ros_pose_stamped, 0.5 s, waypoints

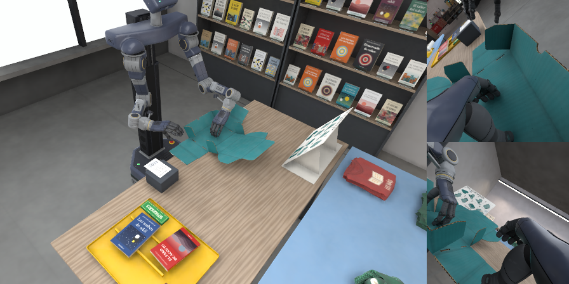R 427 -249 90, 66 33 -68, 61 30 74, 73, tips 15 3 124, 21 91 125, 4 91 125, -12 91 122, -27 93 108. L 508 15 17, 1 0 -100, -5 100 0, 69, tips 15 -4 125, 21 -88 126, 4 -90 125, -12 -92 122, -28 -93 108. Base. Camera 1273 -1070 1088, -44 61 -66, 77 63 7
right_pose: {position: {x: 0.4268, y: -0.2493, z: 0.0895}, orientation: {x: 0.482, y: 0.779, z: 0.343, w: 0.209}}
right_gripper: {position: 0.0733}
right_thumb: {thumb_x: 0.0149, thumb_y: 0.0027, thumb_z: 0.1245}
right_index: {index_x: 0.0205, index_y: 0.0911, index_z: 0.1250}
right_middle: {middle_x: 0.0038, middle_y: 0.0908, middle_z: 0.1251}
right_ring: {ring_x: -0.0124, ring_y: 0.0913, ring_z: 0.1217}
right_little: {little_x: -0.0271, little_y: 0.0929, little_z: 0.1078}
left_pose: {position: {x: 0.5084, y: 0.0148, z: 0.0170}, orientation: {x: -0.025, y: 1.000, z: -0.002, w: 0.004}}
left_gripper: {position: 0.0694}
left_thumb: {thumb_x: 0.0148, thumb_y: -0.0044, thumb_z: 0.1245}
left_index: {index_x: 0.0208, index_y: -0.0880, index_z: 0.1255}
left_middle: {middle_x: 0.0041, middle_y: -0.0896, middle_z: 0.1248}
left_ring: {ring_x: -0.0124, ring_y: -0.0918, ring_z: 0.1219}
left_little: {little_x: -0.0281, little_y: -0.0932, little_z: 0.1078}
base: {forward: 0.0000, left: 0.0000, turn_left: 0.000}

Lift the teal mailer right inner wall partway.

right_pose: {position: {x: 0.4421, y: -0.2755, z: 0.0206}, orientation: {x: 0.468, y: 0.756, z: 0.391, w: 0.238}}
right_thumb: {thumb_x: 0.0155, thumb_y: 0.0028, thumb_z: 0.1245}
right_middle: {middle_x: 0.0040, middle_y: 0.0912, middle_z: 0.1254}
right_ring: {ring_x: -0.0125, ring_y: 0.0918, ring_z: 0.1217}
right_little: {little_x: -0.0271, little_y: 0.0930, little_z: 0.1080}
left_pose: {position: {x: 0.5068, y: 0.0163, z: 0.0070}, orientation: {x: -0.025, y: 1.000, z: 0.001, w: 0.000}}
left_gripper: {position: 0.0712}
left_thumb: {thumb_x: 0.0150, thumb_y: -0.0043, thumb_z: 0.1248}
left_index: {index_x: 0.0210, index_y: -0.0900, index_z: 0.1256}
left_middle: {middle_x: 0.0042, middle_y: -0.0892, middle_z: 0.1255}
left_ring: {ring_x: -0.0125, ring_y: -0.0922, ring_z: 0.1220}
left_little: {little_x: -0.0277, little_y: -0.0941, little_z: 0.1077}
base: {forward: 0.0001, left: 0.0000, turn_left: 0.000}
